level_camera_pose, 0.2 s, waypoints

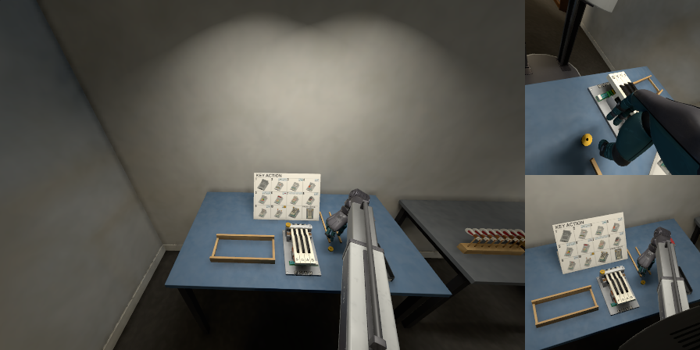R 367 749 566, 7 100 3, -92 8 -39, 36, tips 15 22 122, 24 73 123, 6 73 123, -9 32 78, -18 32 70. Base. Camera 872, 0 56 83, 100 0 0
R592687392507600503408508461036t500500500i500500500m500500500r500500500l500500500 B500500500

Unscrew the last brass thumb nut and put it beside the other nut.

R583684395507600497405508529037i500499500r500500499
